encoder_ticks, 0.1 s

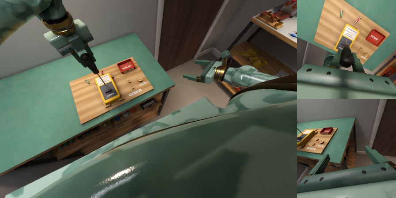R joints -66 56 38 128 120 -9 117, 350 -391 118, 82 35 -44, 40 -91 2, 110. L joints 93 18 -76 88 132 -130 -45, 499 60 237, -1 0 -100, 33 -94 -1, 31. Torso joints 323. Camera 125 -26 535, 37 -18 -91, -44 -90 0
1295,2689,2479,3510,3412,1946,3381,110,3103,2253,1189,3052,3549,574,1537,31,323

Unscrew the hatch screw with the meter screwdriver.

1301,2688,2473,3507,3413,1946,3378,110,3048,2237,1265,3050,3560,474,1276,23,324
